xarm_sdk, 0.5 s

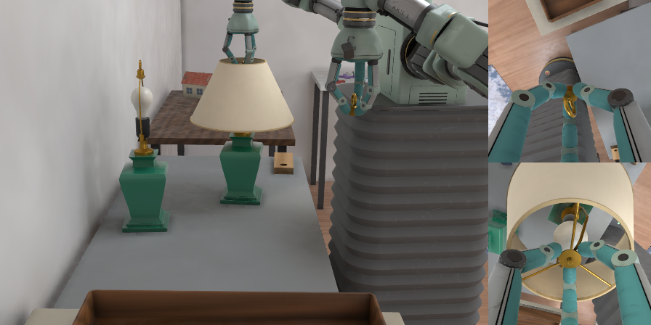R 445 -290 1150, 0 1 -100, -98 22 0, 25, tips 0 -19 146, 18 10 147, -19 11 147. L 289 432 1173, 0 1 -100, 100 8 0, 11, tips 0 13 146, 10 -7 146, -13 -7 146. Base. Camera 585 1551 1421, -8 -95 -30, -100 8 1
right.set_servo_cartesian([445.0, -289.7, 1150.4, -179.9, 0.3, -102.5])
right.set_gripper_position(148)
right.move_thumb(0.0, -19.4, 146.4)
right.move_index(17.9, 9.9, 146.5)
right.move_middle(-18.5, 10.7, 146.8)
left.set_servo_cartesian([288.9, 431.6, 1173.3, 179.8, -0.6, 94.8])
left.set_gripper_position(66)
left.move_thumb(0.0, 13.2, 145.6)
left.move_index(10.5, -6.5, 146.0)
left.move_middle(-13.1, -7.4, 145.6)
base.move(0.0, 0.0, 0.0)

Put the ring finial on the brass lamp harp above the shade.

right.set_servo_cartesian([445.1, -289.6, 1150.3, -179.9, 0.3, -102.5])
right.set_gripper_position(240)
right.move_thumb(0.0, -27.5, 146.4)
right.move_index(24.5, 14.5, 146.8)
right.move_middle(-24.2, 14.2, 146.8)
left.set_servo_cartesian([288.8, 431.5, 1173.4, 179.7, -0.6, 94.8])
left.set_gripper_position(1)
left.move_thumb(-2.0, 1.2, 139.0)
left.move_index(-6.1, -0.7, 136.4)
left.move_middle(5.2, 4.1, 133.6)
base.move(0.2, 0.1, 0.0)
